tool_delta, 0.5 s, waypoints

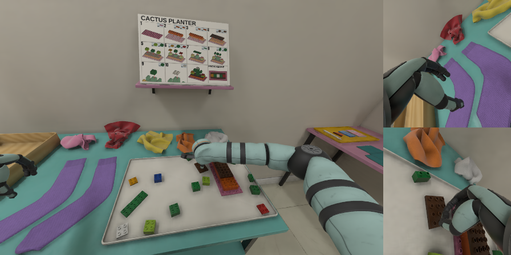R 83 479 445, 0 100 0, 34 0 94, 0, tips 14 34 90, 16 45 92, 6 37 61. L -426 319 215, 0 100 0, 33 0 -95, 53, tips 13 -6 104, 18 -72 106, 3 -72 105. Base. Head -15 18. Camera 505, 3 51 86, 100 -6 0

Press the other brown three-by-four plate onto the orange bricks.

R500500491499499500500t501503499i501497498m500500498 L500500500500500501499t500499500i500499500m500500500 B500500500 E500500
